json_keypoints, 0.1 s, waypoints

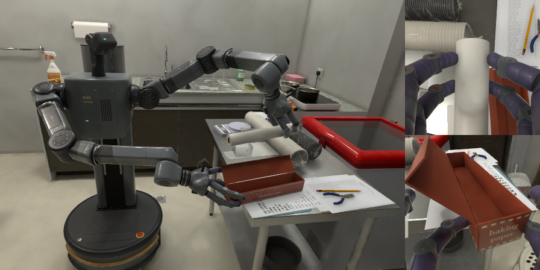R 575 565 44, 7 97 -22, 100 -7 0, 151, tips 22 -86 176, 22 86 176, -22 70 175, -22 -14 177. L 443 804 229, -18 54 -82, 98 15 -12, 35, tips 22 27 175, 22 -28 176, -22 -29 176, -22 29 175. Camera 1364 288 613, -90 16 -40, 16 99 5
{"right": {"points": [566.2, 448.1, 69.8, 489.3, 571.2, 44.1, 660.1, 558.6, 43.4], "thumb": [22.1, -86.2, 176.2], "index": [22.1, 86.4, 176.0], "middle": [-22.1, 70.1, 174.7], "ring": [-22.1, -13.8, 176.6]}, "left": {"points": [464.3, 739.1, 327.6, 470.2, 808.2, 225.8, 415.7, 800.0, 232.2], "thumb": [22.4, 26.9, 175.1], "index": [22.1, -27.8, 175.6], "middle": [-22.1, -29.2, 175.6], "ring": [-22.1, 28.5, 175.4]}}

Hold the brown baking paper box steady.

{"right": {"points": [566.1, 446.8, 70.3, 488.6, 569.7, 45.1, 659.5, 558.0, 45.2], "thumb": [22.1, -86.5, 175.5], "index": [22.1, 86.8, 175.9], "middle": [-22.1, 51.5, 176.6], "ring": [-22.1, 3.2, 169.3]}, "left": {"points": [491.9, 731.6, 331.4, 490.7, 799.6, 230.4, 450.6, 793.5, 235.1], "thumb": [22.1, -5.4, 160.2], "index": [22.1, 18.2, 151.6], "middle": [-22.1, 18.3, 151.3], "ring": [-22.1, -17.8, 152.0]}}
